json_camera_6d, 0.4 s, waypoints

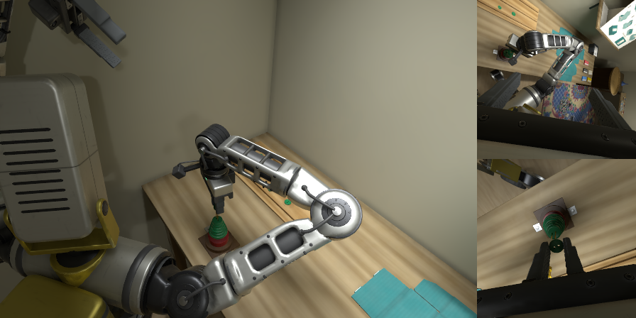R -55 121 781, 0 76 65, -38 -60 70, 22. L -203 -180 483, 68 66 30, 42 -1 -91, 110. Base. Camera 754, 0 -77 -64
{"right": {"position": [-0.055, 0.121, 0.781], "rotation": [-0.923, 0.249, -0.293, -0.384, -0.597, 0.704], "gripper": 0.022}, "left": {"position": [-0.203, -0.180, 0.483], "rotation": [0.601, -0.747, 0.284, 0.416, -0.012, -0.909], "gripper": 0.110}, "base": [0.000, 0.000, 0.000]}

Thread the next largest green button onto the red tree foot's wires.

{"right": {"position": [-0.057, 0.125, 0.778], "rotation": [-0.923, 0.247, -0.296, -0.385, -0.595, 0.705], "gripper": 0.016}, "left": {"position": [-0.202, -0.180, 0.483], "rotation": [0.596, -0.750, 0.286, 0.423, -0.009, -0.906], "gripper": 0.110}, "base": [0.000, 0.000, 0.000]}
